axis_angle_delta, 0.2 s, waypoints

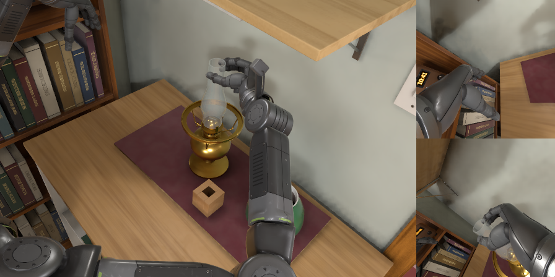R 609 -284 352, 25 94 -24, 97 -26 1, 33, tips 15 22 124, 23 70 125, 5 70 125, -10 42 56, -22 42 51. L 598 83 351, 0 0 -100, -100 0 0, 96, tips 15 12 123, 21 -106 124, 4 -106 125, -13 -107 122, -28 -104 102. Base. Camera -61 -502 850, 66 22 -72, 38 -92 5

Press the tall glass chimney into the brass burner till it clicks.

right position: 0.0 0.1 -1.1; gripper: 1.8; thumb: 0.5 4.3 -1.9; index: -0.2 -2.3 -0.7; middle: 0.0 -2.2 -0.9; ring: 0.0 -0.1 0.1; little: 0.0 0.0 0.0
left position: 0.0 0.0 0.0
base: 0.0 0.0 0.0
